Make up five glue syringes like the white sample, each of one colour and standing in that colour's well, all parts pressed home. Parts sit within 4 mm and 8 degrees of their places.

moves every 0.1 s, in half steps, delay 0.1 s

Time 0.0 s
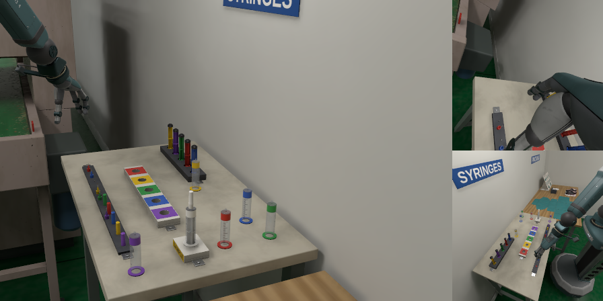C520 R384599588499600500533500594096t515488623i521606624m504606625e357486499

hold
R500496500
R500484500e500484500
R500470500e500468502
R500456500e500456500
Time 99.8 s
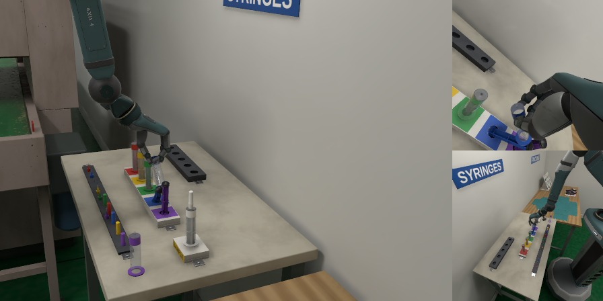C520 R453616539503600501593496536003t515537622i530564627m506545618e406479517

R499528502t507522491i489472489m500497499
R499522502i489471488
R500518500t508524490
R500514500t509524489
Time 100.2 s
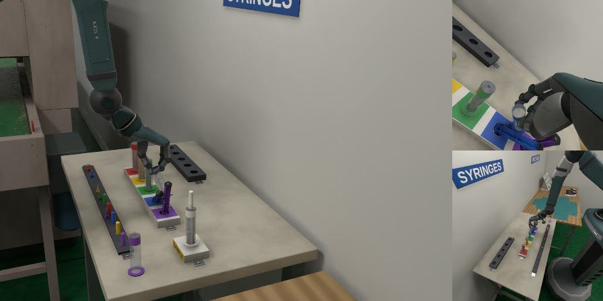C520 R453622540503600502593496536002t513537623i531563627m506546620e410484519

R500512500t509525489i490470487m500497499
R500512500
hold
Rt509529486i493467485m499498498
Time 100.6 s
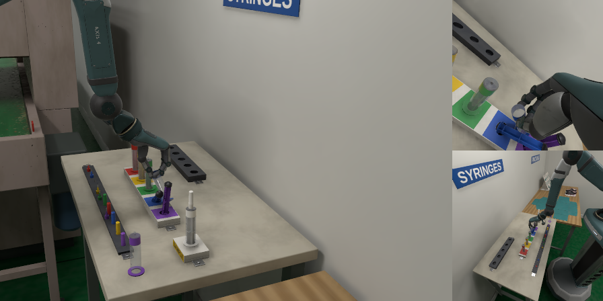C520 R454625540504600502593496536003t515536623i526565627m506544619e412487519

Rt509531485
hold
Rt509527488i494471488
R502496501t509520492i494474490m501501501
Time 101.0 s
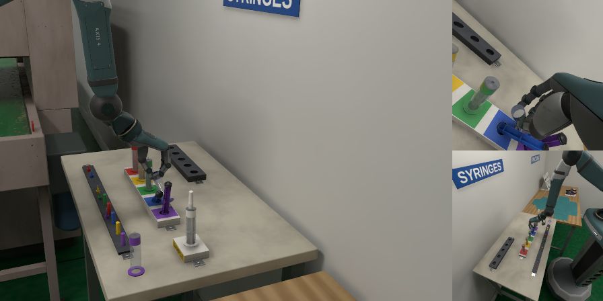C520 R454625540504600502593496536002t514537623i526564627m504544619e412487519

R505492506500498500500t509516494i495476491m501503502
R509486511t509513495i497478492m501504502
R516480517500498500500t508511496i496480493m501505502
R524474524500498500500t504507498i496484495m501505503
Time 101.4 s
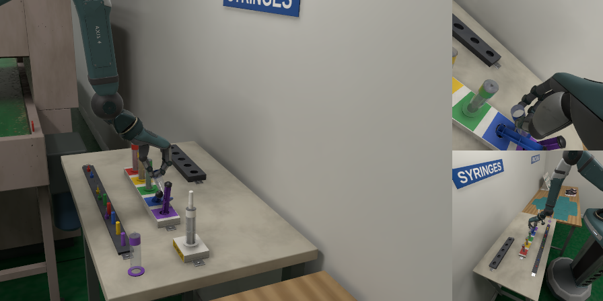C520 R455624541504600502593496537005t516535624i526564627m505545620e411486520

R526468524t501504499i497488496m501507503
R518464516504504501500t499505499i498489497
R509458505510512503500t499508498i498488496m500503501
R504458499512516503500t500510497m499500500
